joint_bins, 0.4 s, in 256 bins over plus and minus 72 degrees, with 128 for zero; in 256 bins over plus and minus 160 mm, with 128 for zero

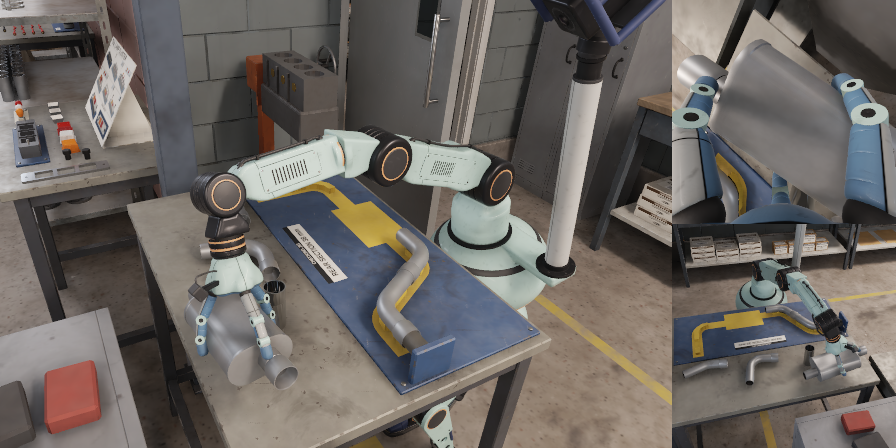R joints -7 52 31 22 83 90, 659 184 96, 2 39 -92, 10 -92 -39, 132, tips 0 -85 146, 66 27 149, -62 26 149. Torso joints 194. Base. Camera 874 829 748, -44 -73 -53, -87 49 4

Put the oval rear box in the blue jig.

129 108 151 128 126 127 211 128 128 128 128 128 128 128 128 128 128 128 128 128
